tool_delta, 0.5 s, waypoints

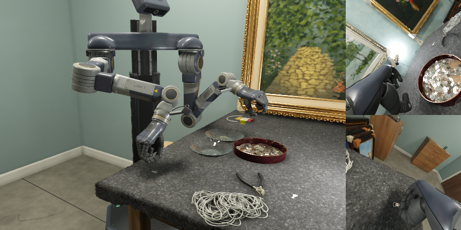R -66 362 777, 6 100 -6, -71 0 -70, 0, tips 18 40 106, 19 53 108, 7 44 73, -10 40 65, -21 39 59. L 369 261 1027, 44 86 -26, -36 43 83, 18, tips 17 -24 107, 17 -70 108, 6 -44 74, -10 -40 66, -22 -39 59. Camera 392, 0 24 97, 100 0 0

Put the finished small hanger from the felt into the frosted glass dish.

R500500507501500486501t500494500i499507500m500500500r500500499l500500499 L500500500500500500501t500500500i500500500m500500499r500500500l500500500
